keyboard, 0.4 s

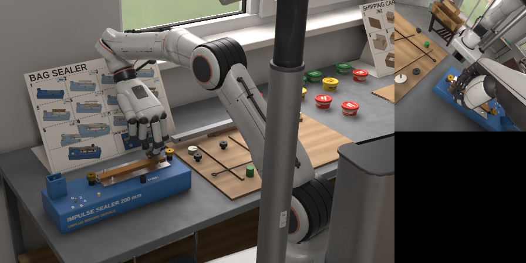R -125 783 1392, -2 100 0, 61 1 -79, 20, tips 22 47 176, 33 88 178, 9 88 178, -14 61 80, -32 59 73. Base. Camera 887, 0 47 88, 100 -1 0

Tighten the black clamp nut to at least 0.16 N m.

> f1 s2 k1 q45 z2 index 0 1 0 middle 0 1 0 ring 0 -1 2 little 1 -1 1
